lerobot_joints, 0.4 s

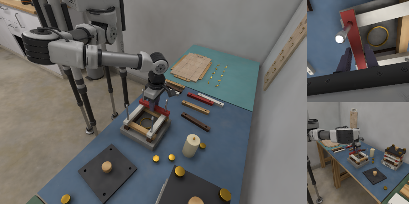R joints 61 101 -96 126 -84 79 46, 630 8 110, 0 0 -100, 31 -95 0, 31. Torso joints 653. Base. Camera 985 -347 613, -52 51 -69, 66 75 6
{"j1.pos": 61.3, "j2.pos": 101.0, "j3.pos": -95.7, "j4.pos": 126.1, "j5.pos": -84.4, "j6.pos": 78.9, "j7.pos": 45.8, "grip.pos": 28, "t1.pos": 652.6, "forward.pos": 0.0, "left.pos": 0.0, "turn_left.pos": 0.0}

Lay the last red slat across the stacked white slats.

{"j1.pos": 60.8, "j2.pos": 102.6, "j3.pos": -92.8, "j4.pos": 125.9, "j5.pos": -81.4, "j6.pos": 80.3, "j7.pos": 46.2, "grip.pos": 33, "t1.pos": 652.7, "forward.pos": -0.2, "left.pos": 0.1, "turn_left.pos": 0.0}
